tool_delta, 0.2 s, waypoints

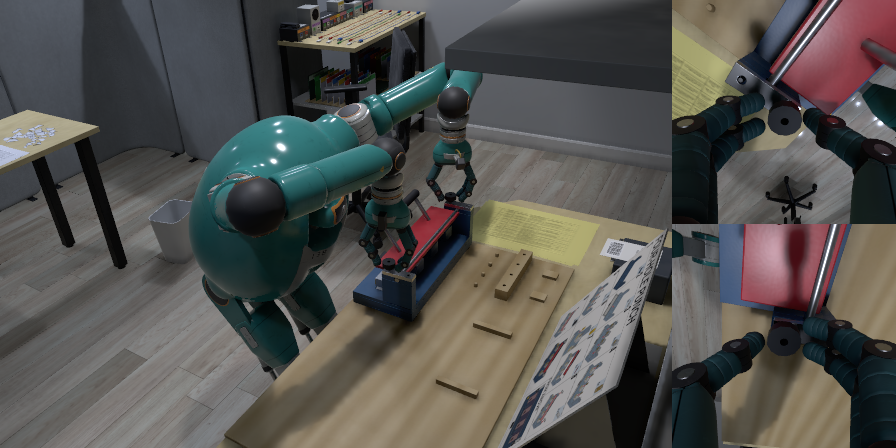R 58 706 1009, -1 100 0, 94 0 -33, 31, tips 0 -25 146, 12 23 146, -12 23 147. L 230 708 1276, 0 100 0, -100 0 -4, 31, tips 0 24 145, 12 -24 147, -12 -23 146. Base. Camera 852, -4 52 86, 100 7 0

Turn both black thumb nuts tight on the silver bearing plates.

R500500500500501445500t500500500i500500500m500499500 L499501499500500444501t500500500i500501500m500501500 B499500500
